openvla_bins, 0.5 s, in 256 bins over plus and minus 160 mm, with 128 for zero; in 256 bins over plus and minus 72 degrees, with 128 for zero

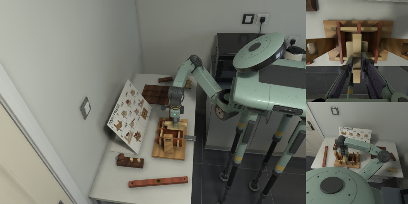R 138 128 1394, 7 72 69, 17 -69 70, 19. Base. Camera 1227, -7 -72 -69

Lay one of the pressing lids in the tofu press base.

105 152 128 128 128 128 20 128 128 128
